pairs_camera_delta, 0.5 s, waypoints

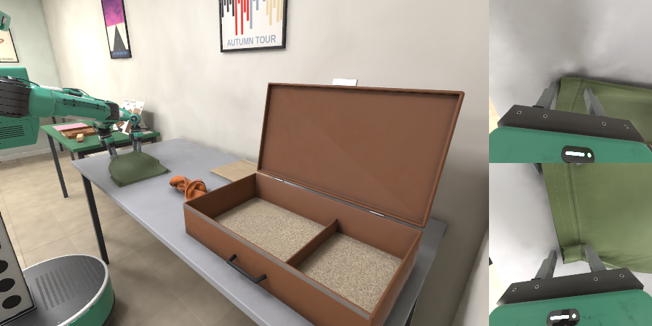R -822 -46 1659, 20 92 35, 70 12 -71, 57. L -713 -83 1753, -1 99 17, 70 12 -70, 56. Base. Camera 1345, -1 -94 -35

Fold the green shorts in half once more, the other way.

R: position x=+0 y=+6 z=+1 rotation rx=+0.1 ry=+0.0 rz=+0.0 | L: position x=+0 y=+6 z=+3 rotation rx=+0.0 ry=+0.0 rz=+0.0 | base forward=+0 left=+0 turn_left=+0.0
